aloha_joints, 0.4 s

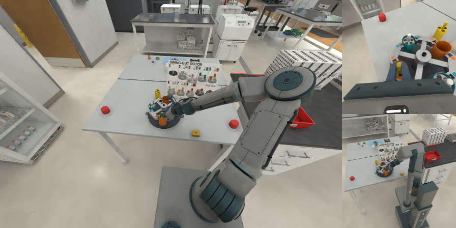R joints 39 47 70 132 -139 6 -99, 474 264 122, 29 69 -66, 92 -39 -1, 13. Torso joints 532. Base. Head 6 50. Camera 1 158 689, 64 7 -77, 11 -99 0
[0.674, 0.812, 1.217, 2.302, -2.420, 0.108, -1.725, 0.12, 0.532, 0.000, 0.000, 0.000, 0.105, 0.871]

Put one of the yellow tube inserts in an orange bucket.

[0.670, 0.838, 1.210, 2.305, -2.431, 0.126, -1.733, 0.00, 0.532, 0.000, 0.000, 0.000, 0.105, 0.871]
